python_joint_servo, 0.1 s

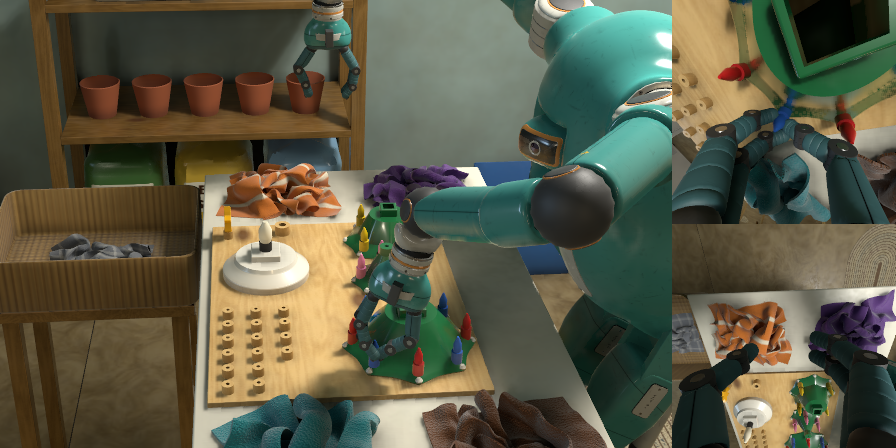R joints 107 97 -90 99 105 -82 -157, 460 -436 964, 0 0 -100, -100 -1 0, 56, tips 0 -37 145, 12 36 147, -12 36 147. L joints 93 79 -93 126 -117 61 -128, 442 248 814, 27 -1 -96, -87 43 -24, 0, tips 0 7 143, 12 -14 147, -12 0 143. Torso joints 437. Base. Camera 631 1543 1714, -9 -88 -47, -100 9 1
right.servo_j([1.866, 1.700, -1.574, 1.735, 1.824, -1.435, -2.741])
right.gripper.move(0.056)
right.move_thumb(0.000, -0.037, 0.145)
right.move_index(0.012, 0.036, 0.147)
right.move_middle(-0.012, 0.036, 0.147)
left.servo_j([1.615, 1.376, -1.623, 2.206, -2.037, 1.066, -2.230])
left.gripper.move(0.000)
left.move_thumb(0.000, 0.007, 0.143)
left.move_index(0.012, -0.014, 0.147)
left.move_middle(-0.012, 0.000, 0.143)
torso.move(0.437)
base.move(0.000, 0.000, 0.000)

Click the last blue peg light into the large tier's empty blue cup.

right.servo_j([1.874, 1.680, -1.552, 1.819, 1.816, -1.435, -2.632])
right.gripper.move(0.063)
right.move_thumb(0.000, -0.040, 0.145)
right.move_index(0.012, 0.040, 0.147)
right.move_middle(-0.012, 0.039, 0.147)
left.servo_j([1.619, 1.376, -1.622, 2.207, -2.029, 1.072, -2.233])
left.move_thumb(0.000, 0.010, 0.144)
left.move_index(0.012, -0.016, 0.147)
left.move_middle(-0.012, -0.003, 0.143)
